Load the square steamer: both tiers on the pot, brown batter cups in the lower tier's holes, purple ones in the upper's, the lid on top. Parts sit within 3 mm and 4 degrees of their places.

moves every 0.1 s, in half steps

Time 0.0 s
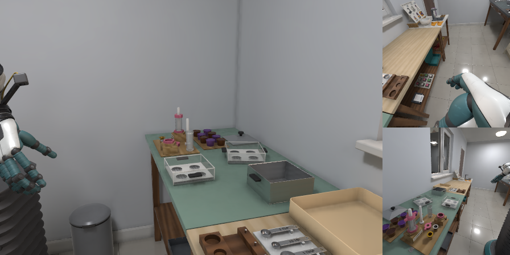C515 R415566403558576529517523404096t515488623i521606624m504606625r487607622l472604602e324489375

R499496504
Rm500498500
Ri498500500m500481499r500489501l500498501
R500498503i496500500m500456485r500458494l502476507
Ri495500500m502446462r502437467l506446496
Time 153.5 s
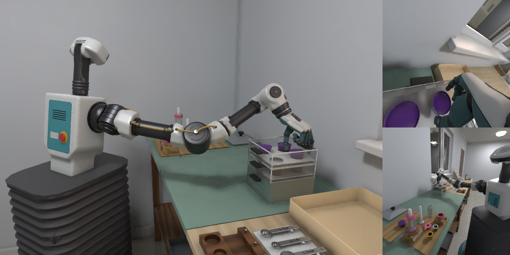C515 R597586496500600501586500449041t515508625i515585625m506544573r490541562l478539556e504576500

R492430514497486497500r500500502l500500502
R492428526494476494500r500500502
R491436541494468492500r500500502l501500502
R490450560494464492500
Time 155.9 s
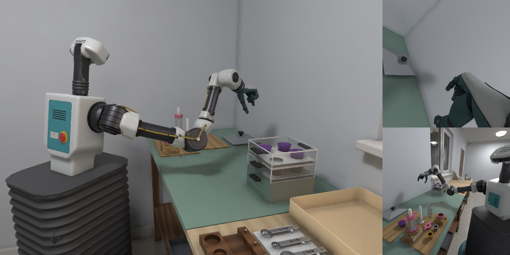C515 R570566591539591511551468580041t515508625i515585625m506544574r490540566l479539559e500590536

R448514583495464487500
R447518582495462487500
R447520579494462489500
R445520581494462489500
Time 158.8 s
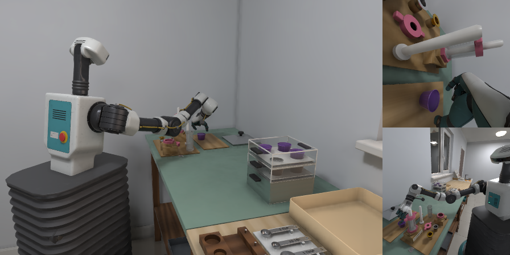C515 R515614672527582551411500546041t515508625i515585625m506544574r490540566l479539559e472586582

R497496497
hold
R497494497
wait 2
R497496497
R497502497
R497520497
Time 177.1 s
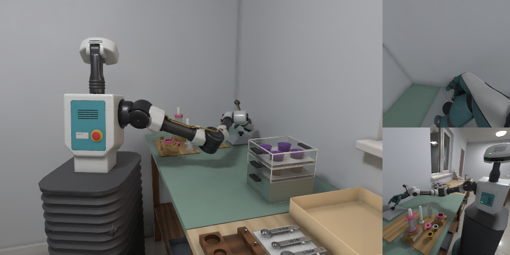C515 R577610668472557577594500534041t515508625i515586626m506544574r490540566l478539559e521596555

hold
R497518497t500509500i500491500
R497538497t500503500i500497500
R499546499t500502500i500498500
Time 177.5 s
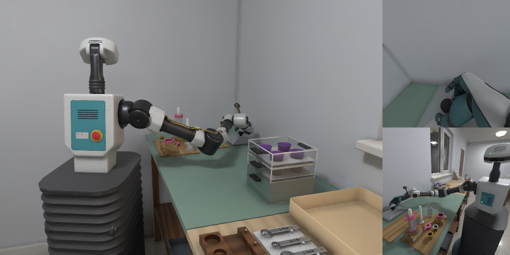C515 R577615668472557577594500534034t515513625i515581626m506544574r490540566l478539559e520598556

R499532499500498500500t500503500i500496500
R497516497t500503500
Rt500504500
Rt500503499i500496499
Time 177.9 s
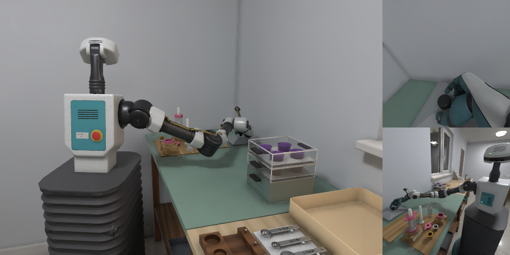C515 R577619668471557577594500535029t515516625i515576626m506544574r490540566l478539559e519600557

Rt501508499i501492499m500500498r500500498l501501498
Rt500501500i500501500m500500501r500500501l501500500
Rt500503500i500496500m500500501r500500501l500500501
Rt500503500
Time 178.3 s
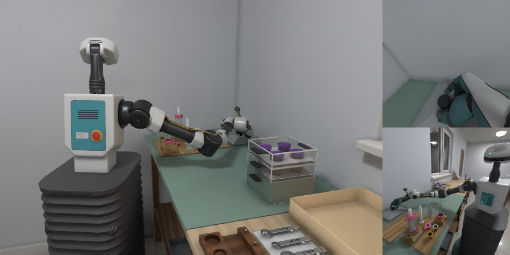C515 R577619668471557577594500535022t515520624i515572625m506543574r490540566l479539559e519600557

Rt500504500
Rt500503500i500496500
Rt500503500
Rt500503500i500501500
Rt500499500i500499500
Rt500505499i500492498m500500499r500500499l501500499
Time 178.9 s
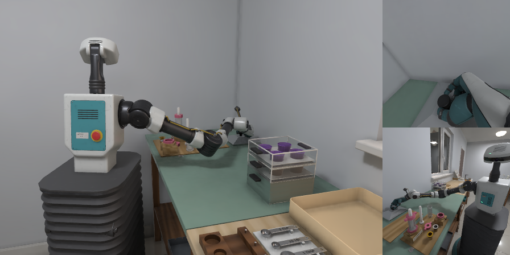C515 R577619668471557577594500535017t515524624i515570625m506544574r490540566l478539560e519600557

Rt501513497i502485497m500500497r500500497l501500497
Rt501518495i502482495
R493482499500502500500m500500497r500500497l501500497
R487456502500506500500t501518495i502483495m500500497r500500497l501500497
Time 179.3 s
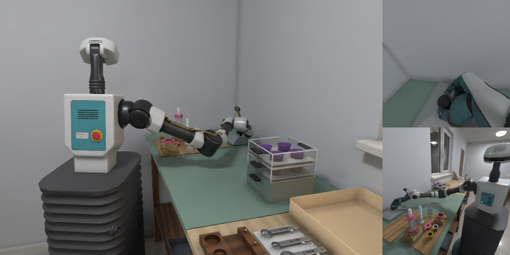C515 R577619668471558577594500535015t515525624i515567625m507544571r490540563l479539557e519600556

R472430506500514500500m500500497r500500497
R449414510500522500500m500500497r500500497l500500498
R434410511500528500500t503518495m500500497r500500497l500500498
R434408506501534499500
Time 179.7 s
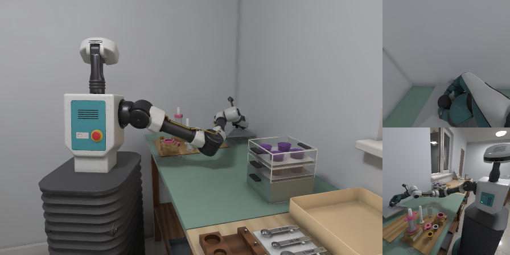C515 R569604670482558579598500522015t514525624i515567625m507544567r490540559l479539554e520599555

R442408497503538500500m500500497r500501498l500501498
R453412488501540501500
R466412478501540501500
R475412468500540500500m500501498r499501499l500501499
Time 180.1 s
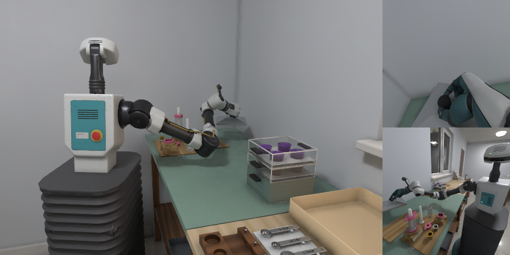C515 R561587669504557582600500495015t515525624i515567625m507544564r491541558l479540552e515603564

R486412456500538500500
R496410446500536500500
R504418443500530500500r500502499l500501500
R511430445500522500500
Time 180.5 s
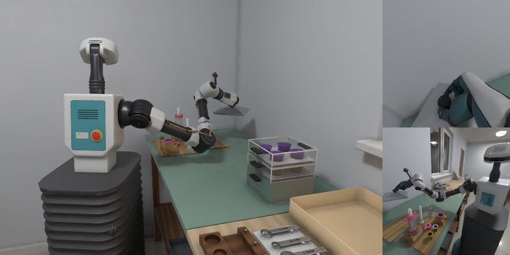C515 R560570659524557579595500470015t515525624i515567625m507545563r490542557l478541551e513601573

R512450459499514501500
R505472477
hold
hold
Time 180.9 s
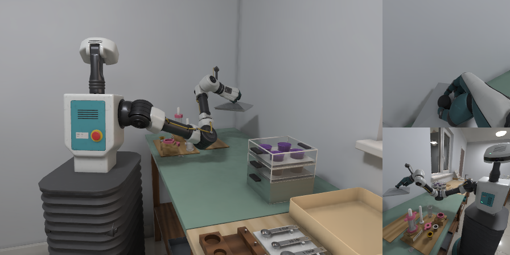C515 R562564654529557577593501464015t515525624i515567625m507545563r490543556l478542551e514598574

hold
hold
hold
B499501497
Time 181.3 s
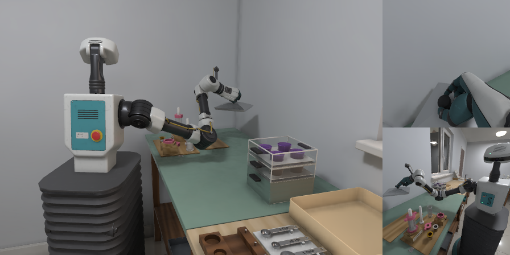C515 R562564654529557577593501464015t515525624i515567625m507545563r490543556l478542551e514598574

B498503489
B496507477
B494510464
B492513453
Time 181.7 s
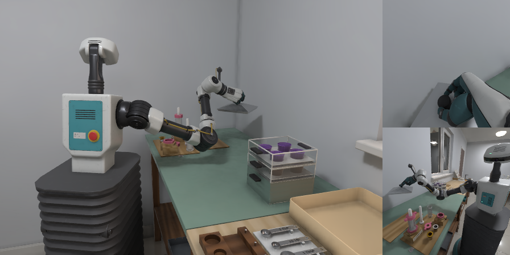C515 R567565641534558574591501458015t515525624i515567625m507545563r490543556l478542551e514598565

B491516444
B490518436
B489520430
B488521427
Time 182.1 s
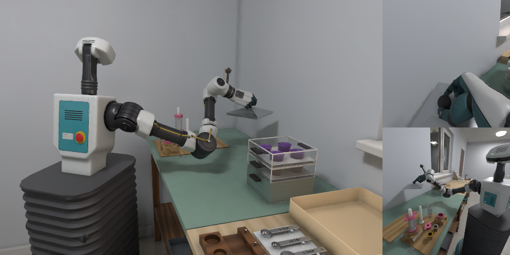C515 R577564604547557567581501442015t515525624i515567625m507545563r490543556l478542551e510598539

B488521425
B489521425
R499496499 B489520428
B489519432
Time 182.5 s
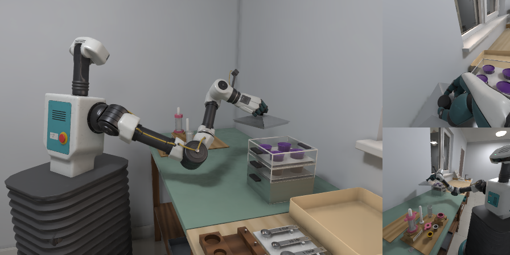C515 R578564558561557554566501425015t515525624i515567625m507545563r490543556l478542551e498598510

B490517439
B492515448
B493512457
B494509467
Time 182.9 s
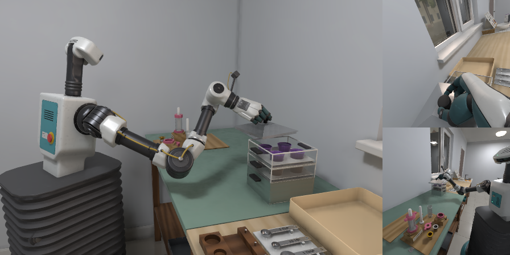C515 R573564524569557543553501415015t515526624i515567625m507545563r490543556l478542551e486598490

B496505480
B499502492
hold
hold
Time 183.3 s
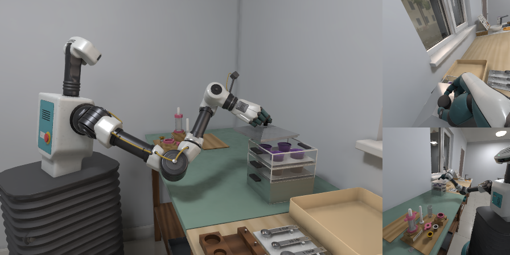C515 R571565517571558541549501413015t515526624i515567625m507545563r490543556l478542551e483598486

hold
hold
hold
hold
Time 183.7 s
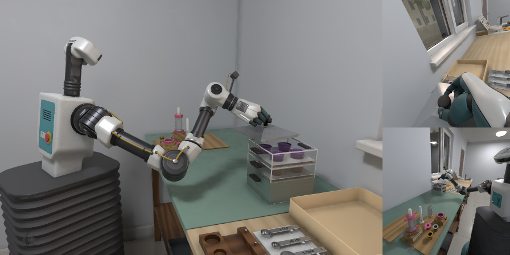C515 R571564517571557541549501413015t515526624i515567625m507545563r490543556l478542551e483598486

hold
R510494484500504500500
R522492468500508500500
R533492457500514500500
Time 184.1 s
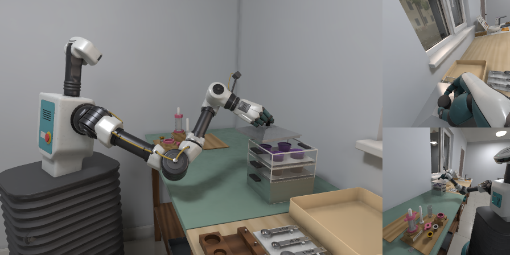C515 R574564514572558539547501412015t515526624i515567625m507545562r490543556l478542551e483597486

R537494455499516499500
R534498458499516499500
R526500464499514499500
R516504474501510499500
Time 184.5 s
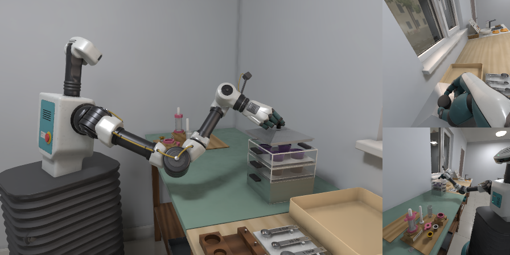C515 R581565506576558531538500407015t515526624i515567625m507545563r490543556l478542551e485595488

R510508484501506499500
R503506491
hold
hold
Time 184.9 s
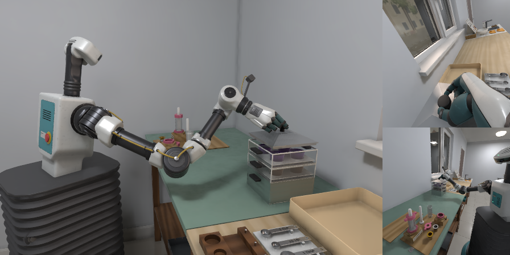C515 R583567503577557529535500406015t515526624i515567625m507545562r490543556l478542551e485596487

R496494502
hold
R497498500499500499500
R497502500500500497500
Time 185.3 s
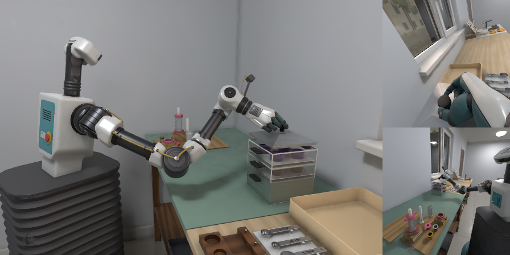C515 R583567503577557529535500406015t515526624i515567625m507545563r490543556l478542551e484596487

R496508499500500497500
R496510499
R496512502
R496510502
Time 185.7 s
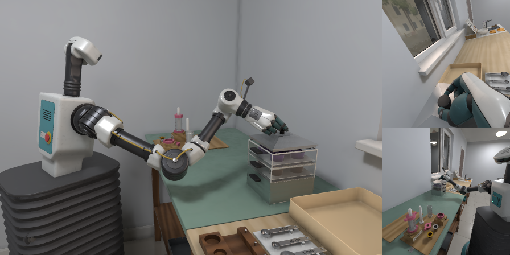C515 R583570503577556529535500406015t515526624i515567625m507545563r490543556l478542551e483597485

R496508502
R497506500
R497504500
R497502500
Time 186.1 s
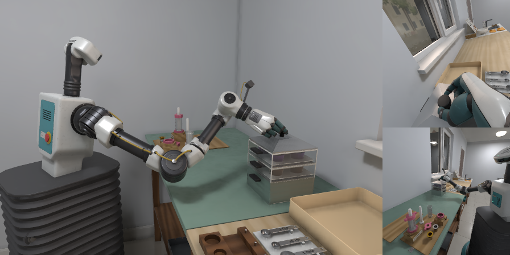C515 R583572503577556529535500406015t515526624i515567625m507545563r490543556l478542551e483598483

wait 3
R497496500t501509498i502491498
Rt500501500i500500501
Rt500498500i500502500
Rt500496500i500504500
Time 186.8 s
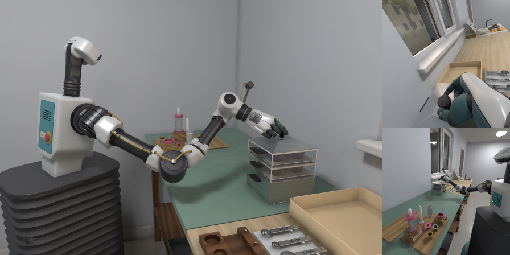C515 R583572504577556529535500406018t515524624i515569626m507545563r490543556l478542551e482598483

Rt500490500i500510499m500499503r500499502l500499501
Ri500510500m500499507r500500504l500500503
Ri500506500m500499508r500499504l500499503
Rm500500506r500497504l501498506
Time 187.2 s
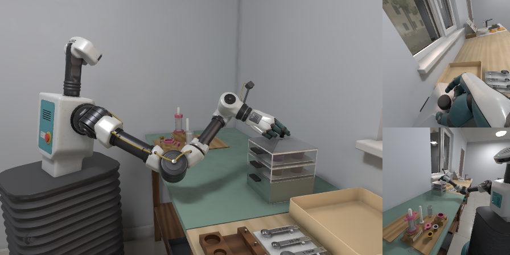C515 R583573504577556529535500406031t515515624i515579625m507543569r490542560l478541554e482598483

Rm500500505r500498504
Rr500498503l500500503
R494480500r500500502l500500502
R492454500r500500502
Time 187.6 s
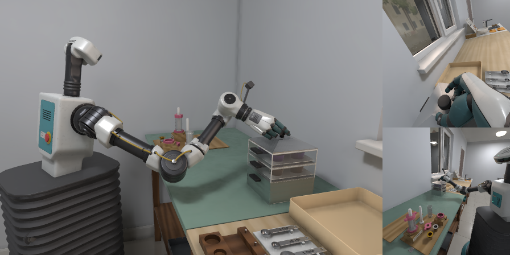C515 R583572504577556529535500406032t515514624i515579625m507543574r490539564l478540558e483598484

R477432501
R455422501r500500502
R435428502
R428444500
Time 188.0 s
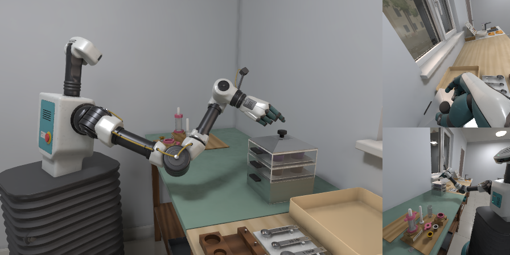C515 R576558504577556529535500406032t515514624i515579625m507543574r490540566l478539559e485593486

R436462500
R452472501
R469482501
R484490502
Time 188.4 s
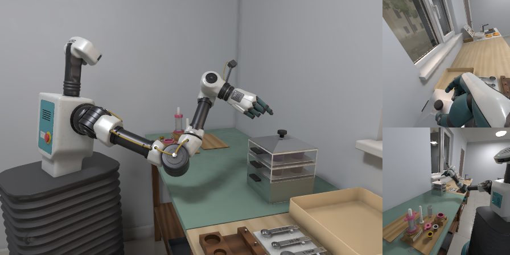C515 R566553504577556529535500406032t515514624i515579625m507543574r490540566l478539559e484591481

R494494500
hold
hold
hold
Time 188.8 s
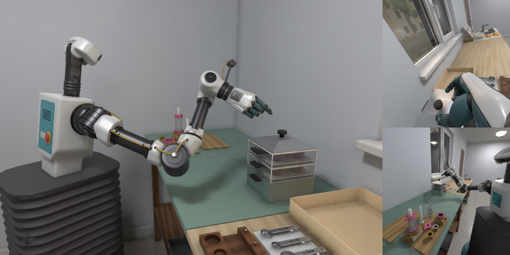C515 R566553504577556529535500406032t515514624i515579625m507543574r490540566l478539559e484591480

hold
hold
hold
hold
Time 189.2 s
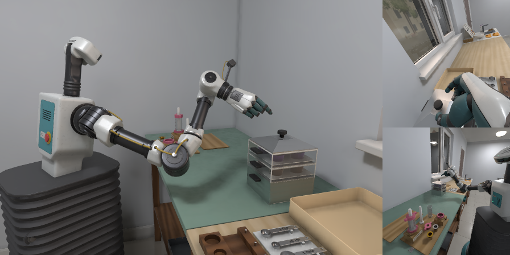C515 R566553504577556529535500406032t515514624i515579625m507543574r490540566l478539559e484591480

done
